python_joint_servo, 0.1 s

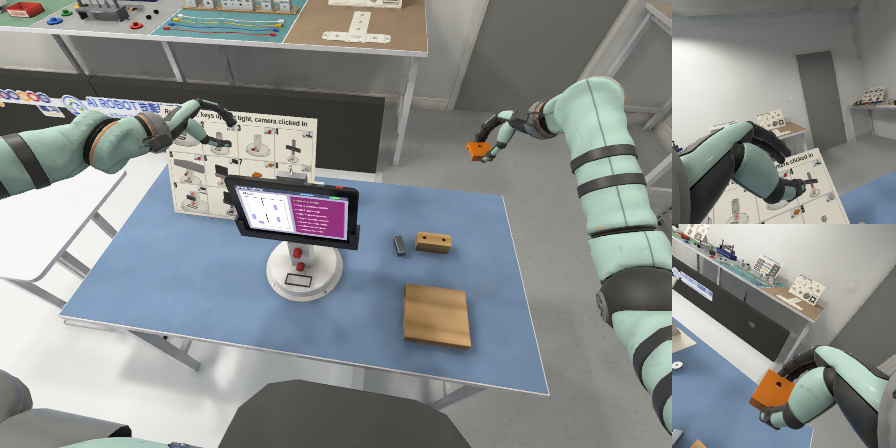R joints 52 26 -6 67 70 -88 39, 650 -209 292, -3 34 -94, 100 9 0, 41, tips 13 12 105, 18 65 106, 4 67 105. L joints 44 85 -54 104 -120 5 -118, 550 298 351, 36 -61 -70, -91 -6 -41, 32, tips 12 -17 104, 17 -61 105, 4 -61 105. Torso joints 327. Base. Camera 95 13 709, 60 10 -80, 16 -99 -1
right.servo_j([0.916, 0.461, -0.109, 1.163, 1.214, -1.539, 0.684])
right.gripper.move(0.041)
right.move_thumb(0.013, 0.012, 0.105)
right.move_index(0.018, 0.065, 0.106)
right.move_middle(0.004, 0.067, 0.105)
left.servo_j([0.764, 1.481, -0.936, 1.822, -2.093, 0.086, -2.065])
left.gripper.move(0.032)
left.move_thumb(0.012, -0.017, 0.104)
left.move_index(0.017, -0.061, 0.105)
left.move_middle(0.004, -0.061, 0.105)
torso.move(0.327)
base.move(0.000, 0.000, 0.000)

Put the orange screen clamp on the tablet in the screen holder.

right.servo_j([0.910, 0.455, -0.129, 1.115, 1.208, -1.497, 0.653])
right.gripper.move(0.026)
right.move_thumb(0.014, 0.025, 0.103)
right.move_index(0.017, 0.053, 0.104)
right.move_middle(0.003, 0.066, 0.105)
left.servo_j([0.770, 1.451, -0.972, 1.788, -1.999, 0.074, -2.162])
left.move_index(0.017, -0.062, 0.104)
torso.move(0.348)
